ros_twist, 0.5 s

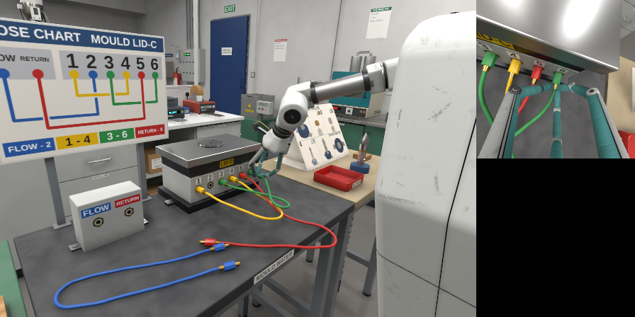R 672 -314 74, 51 -3 -86, -7 -100 0, 7, tips 0 -11 200, 6 7 200, -6 7 200. Base. Camera -15 268 429, 77 -55 -32, -57 -82 4

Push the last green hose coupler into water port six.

twist: {linear: {x: -0.001, y: 0.000, z: 0.001}, angular: {x: 0.00, y: 0.00, z: 0.00}}
gripper: {position: 0.007}
thumb: {thumb_x: 0.000, thumb_y: -0.027, thumb_z: 0.001}
index: {index_x: -0.008, index_y: 0.005, index_z: 0.001}
middle: {middle_x: 0.000, middle_y: 0.000, middle_z: 0.000}
cmd_vel: {linear: {x: 0.000, y: 0.000}, angular: {z: 0.000}}
